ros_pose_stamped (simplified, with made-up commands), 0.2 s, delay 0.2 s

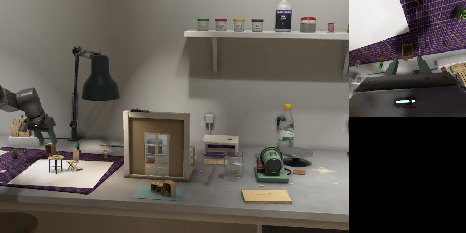R 763 65 71, 49 -7 -87, 13 99 -1, 52. Base. Camera -1122 -943 624, 95 23 -21, 24 -97 1
pose: {position: {x: 0.7633, y: 0.0646, z: 0.0711}, orientation: {x: 0.063, y: 0.964, z: -0.019, w: 0.257}}
gripper: {position: 0.0517}
base: {forward: 0.0000, left: 0.0000, turn_left: 0.000}

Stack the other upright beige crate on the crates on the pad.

pose: {position: {x: 0.7762, y: 0.0628, z: 0.0477}, orientation: {x: 0.063, y: 0.964, z: -0.019, w: 0.259}}
gripper: {position: 0.0459}
base: {forward: 0.0000, left: 0.0001, turn_left: 0.000}
